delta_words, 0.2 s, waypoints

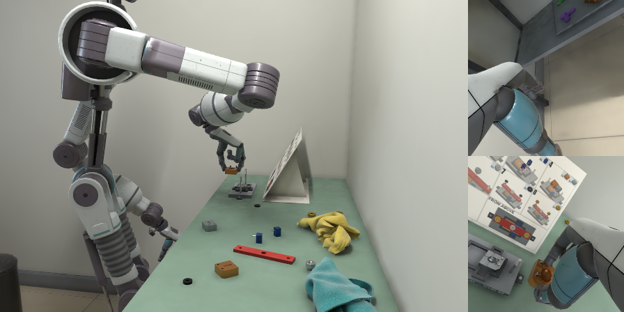R -8 361 1580, 2 100 -1, 97 -2 -25, 23, tips 22 27 153, 23 87 155, 9 55 80. L -273 837 1730, -9 99 14, -98 -6 -19, 119, tips 22 14 152, 30 -130 154, 6 -130 154. Camera 1281, 0 20 98, 100 0 0

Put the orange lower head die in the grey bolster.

R right 20 up 2 away 55 ccw 1 close 15t502525494i503476494m500500500 L up 1 near 1t500500500
